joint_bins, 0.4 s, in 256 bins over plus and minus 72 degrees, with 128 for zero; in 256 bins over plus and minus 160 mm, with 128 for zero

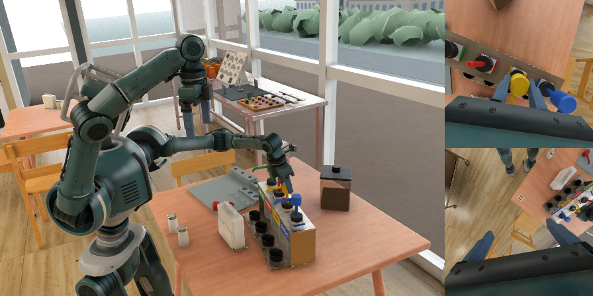R joints 155 7 -125 52 -27 115 -141, 406 -94 1466, 0 0 -100, 0 100 0, 110. L joints 75 45 -65 85 62 -98 -107, 571 314 1071, 22 18 -96, 63 -77 1, 35. Torso joints 481. Base. Camera 788 -996 1804, -31 87 -38, 95 30 -8

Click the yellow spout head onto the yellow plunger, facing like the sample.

128 128 128 129 128 128 128 255 129 128 129 128 128 127 128 64 128 128 128 128
